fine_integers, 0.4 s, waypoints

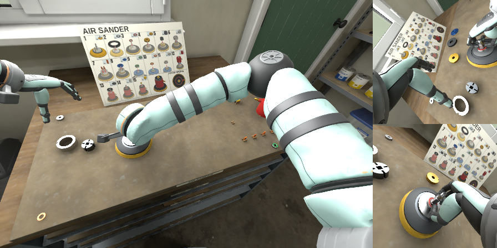R 535 -10 49, 4 17 -98, 98 -18 1, 3, tips 12 28 87, 16 51 88, 5 36 57. L 597 150 167, 0 0 -100, -77 64 0, 81, tips 13 10 103, 18 -89 104, 3 -90 105. Base. Head -21 36. Camera 190 -31 477, 61 -29 -74, -35 -93 8
53453,-974,4940,-23250,-19440,-2129,269,1191,2833,8654,1591,5091,8758,516,3633,5723,59735,14983,16677,13331,-28437,28,8060,1269,1033,10331,1782,-8903,10426,344,-8952,10525,0,0,0,-3686,6208

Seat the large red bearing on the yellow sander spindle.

53548,-991,3560,-22394,-20365,-1776,486,1478,2728,8983,1450,5286,9152,513,3631,5766,59920,14981,16520,13318,-28414,23,8060,1269,1033,10331,1782,-8903,10426,344,-8952,10525,-11,3,0,-3684,6207
